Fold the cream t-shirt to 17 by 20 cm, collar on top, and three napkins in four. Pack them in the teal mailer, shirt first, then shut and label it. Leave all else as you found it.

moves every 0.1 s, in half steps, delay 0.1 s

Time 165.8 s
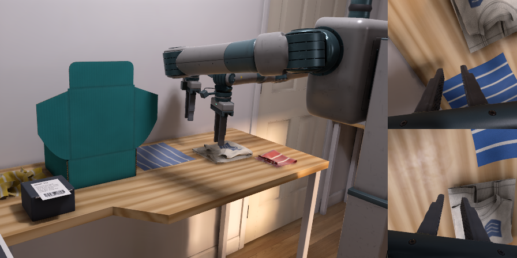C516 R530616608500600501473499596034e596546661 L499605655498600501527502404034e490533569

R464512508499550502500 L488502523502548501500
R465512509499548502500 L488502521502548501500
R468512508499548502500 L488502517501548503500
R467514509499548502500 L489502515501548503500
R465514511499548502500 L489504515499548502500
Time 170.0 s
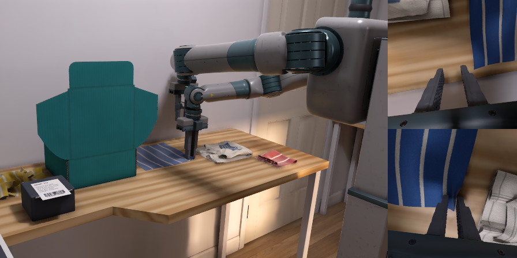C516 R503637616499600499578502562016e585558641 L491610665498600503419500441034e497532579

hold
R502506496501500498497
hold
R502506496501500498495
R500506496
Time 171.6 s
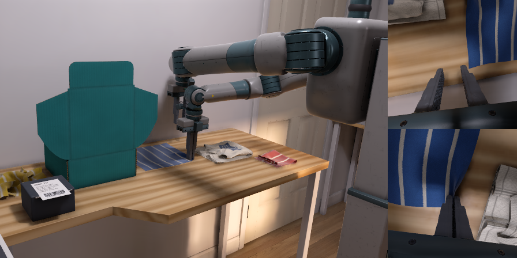C516 R504637614498600503580500560002e585559641 L489613663498600502418499443034e496534577

R520494480506506505500 L486536476
R520496480505506502500 L486536478498502499500
R519498482505504502500 L486536478
R519498482505504502500 L488536477497502501500
R519498482505504502500 L488538477
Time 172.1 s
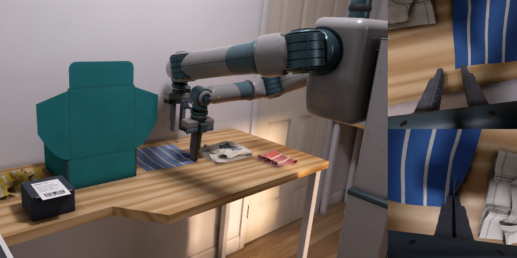C516 R507636610495600507582500557002e586560643 L486620659499600500417499444034e495538574

R517498481503504503500 L489536480
R515498487503504503500 L490530483500502500500
R511498490 L493522486
R510498493 L496512489
hold
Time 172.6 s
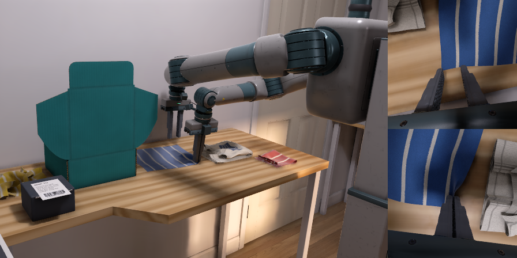C516 R510636607493599510583500555002e588561643 L484628655499600500416499445034e494541572

hold
hold
L513510499500506500500
L523522502500514500500
L532532501498518499500
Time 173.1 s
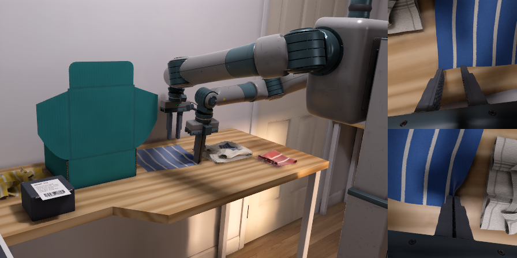C516 R510636606493599510584500555002e588561643 L484629654499600500415499447034e494542572

L534532502498520499500
L526532501
L516532498500508500500
L510526498
L505518498
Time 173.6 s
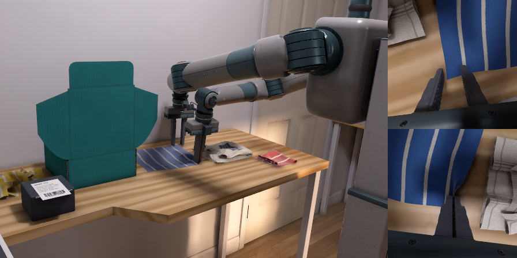C516 R510636606493599510584500555002e588561643 L488636655499600499410499456034e496546573

hold
hold
hold
L503506499500500500496
hold
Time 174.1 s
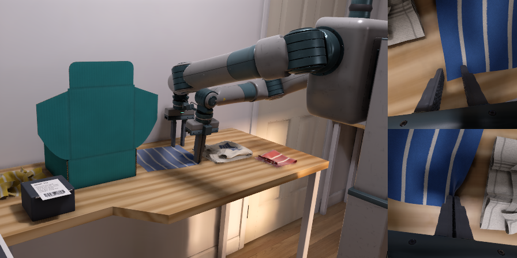C516 R510636606493599510584500555002e588561643 L489637655499600499410498456032e497547573

L501504498500500500496
hold
L500504496500500500497
hold
L500506496500500500496
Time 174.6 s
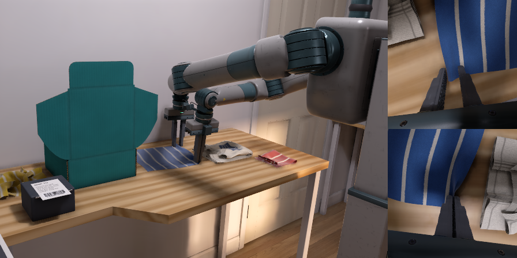C516 R510636606493599510584500555002e588561643 L488637655498600499410498456024e497547573

hold
L500506496501502498497
hold
L500506496500500500496
L498506495
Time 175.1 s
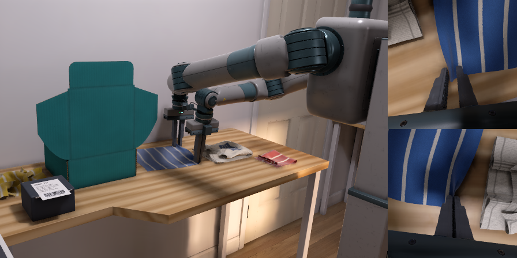C516 R510636606493599510584500555002e588561643 L488637654498600499410498456013e497547573

L500506496500500500497
L498506495
L498506495498500499495
L498506495498500499495
L496506494
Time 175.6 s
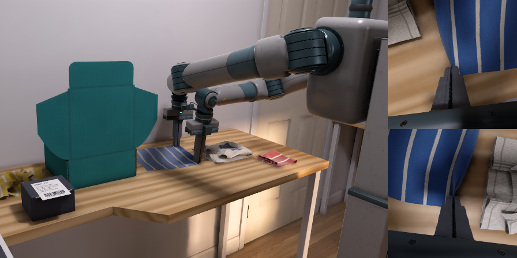C516 R510636606493599510584500555002e588561643 L487637654499600499410498456003e496546573

hold
hold
hold
hold
R505484498501502498500 L500488491500494500500
R511472496501506498500 L498468486501490498500
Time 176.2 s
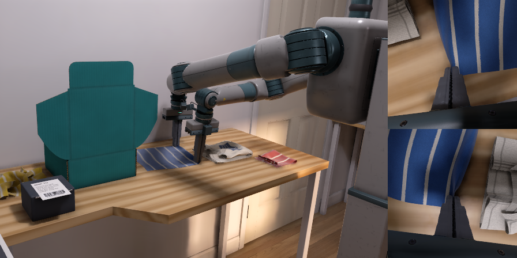C516 R510636606493599510584500555002e588561643 L487637654499600499410499456003e496546573

R514460493 L497450483499488497500
R516454489500506500500 L497438481499486497500
R518444488498498499500 L493434477499484497500
R516436488498488499500 L485430469499480497500
R520420489499476497500 L476416461499472497500
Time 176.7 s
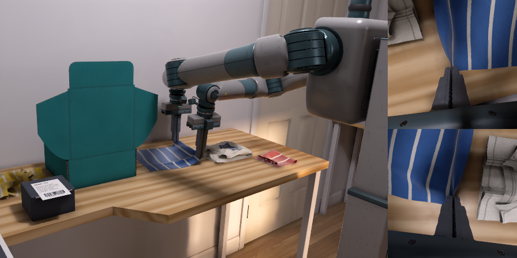C516 R512629605494599510585500553002e587559645 L485629651500600499414500449003e491542568

R523406488499468497500 L472404450499466497500
R529394493500460496500 L472394444499460497500
R534390498500456496500 L476388441499456497500
R541390507500454496500 L483388444499454497500
R546390514497452497500 L490390445497452497500
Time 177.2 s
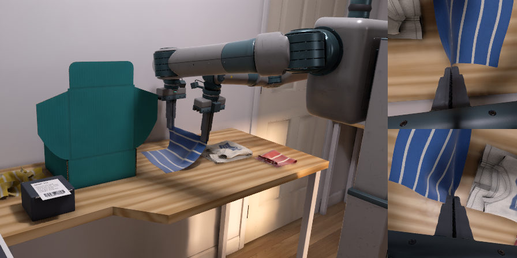C516 R517610603493599508571499570002e587548651 L480610641502600499428501430003e482532557

R550390520497452497500e525428553 L497390448497452497500
R554392526497452497500e530404560 L505390450495452496500
R554396531497452497500e532400556 L513394451495452496500
R555402533497452497500e541414556 L518400451495452496500
R554412537497450497500e542436547 L523412453497450497500
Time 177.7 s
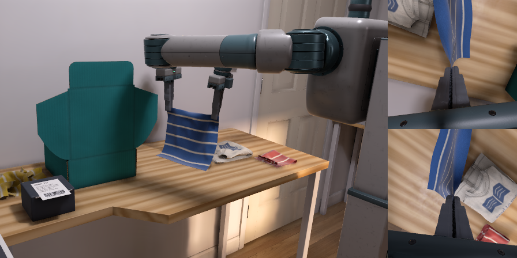C516 R526589607493600505544499590002e592532662 L478589631504600499456501410003e475522546

R552422541497450497500 L525422454496450498500
R548438544497452497500 L529438456496452498500
R547450547499452497500 L532450457498452499500
R545462551499452497500 L536462459498452499500
R542470554501452498500 L541470461500452500500
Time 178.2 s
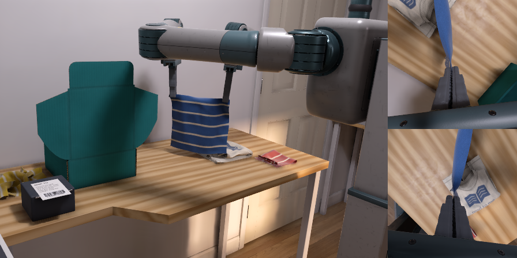C516 R536574616493600501511500599002e602521671 L483574622505600499489500401003e472515538

R543476556500452500500 L546474466500452500500
R542478558500452500500 L553478469500450500500
R540480562500450500500 L558480473499450497500
R539482564500450500500 L563482476499450497500
R537484565500450500500 L566484479499452497500
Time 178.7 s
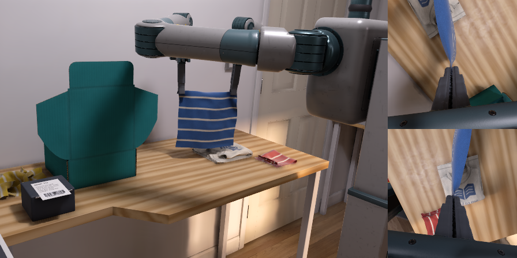C516 R544569627494600499477500597002e613519679 L492569615505600502523500403003e471513532

R537488565500452500500 L570486481500452500500
R535490564501452498500 L575490483500452500500
R531492562501454498500 L576492486500452500500
R525494553500460500500 L567494488500460500500
R518496539500468500500 L552496492498468499500
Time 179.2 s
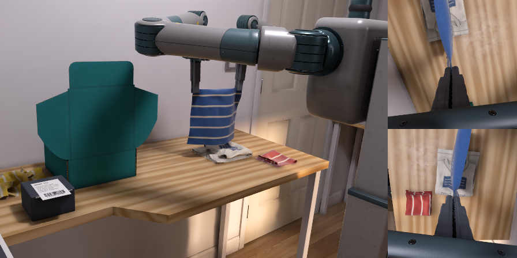C516 R550566640495600497445500584002e625518684 L506566612504600503554501416003e471512532

R512498523 L533498495
hold
L508498497501496498500
hold
hold
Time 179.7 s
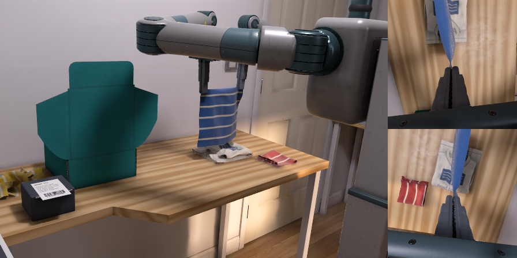C516 R552566646495600496434500575002e629519686 L512566611504600503566500425003e471511534

L502498496500500500500
B499501500
L503498499 B492505500
B480513500
L503496493 B468522500
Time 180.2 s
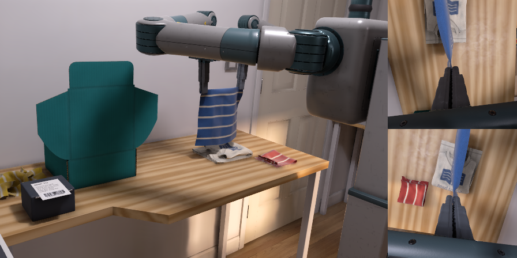C516 R552566645495600496434500575002e629519684 L512566610505600503566499425003e471511532

B461527500
B459527500
B465523500
B477515500
B491506500
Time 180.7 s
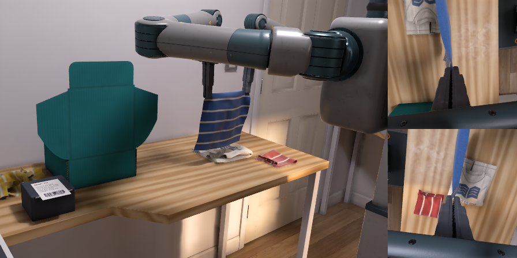C516 R556565619495600497434499575002e632518662 L516565584504600504566500425003e474511509

hold
hold
hold
hold
hold
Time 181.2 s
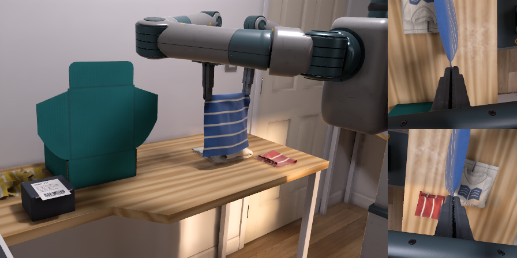C516 R555567620496600495435501576002e632519659 L516567586505600503566499425003e474512507

hold
hold
hold
hold
hold
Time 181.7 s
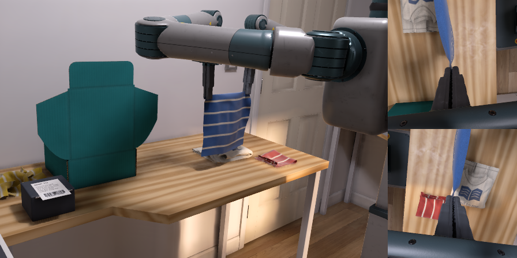C516 R555566619495600496434500575002e632519659 L516566584505600504566500425003e474512507

hold
hold
hold
hold
hold
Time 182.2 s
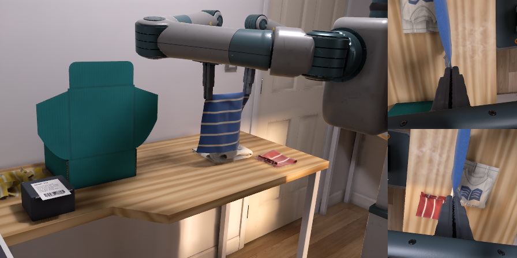C516 R556566619495600496434500575002e632519659 L516566584505600504566500425003e474511507

hold
hold
hold
hold
hold
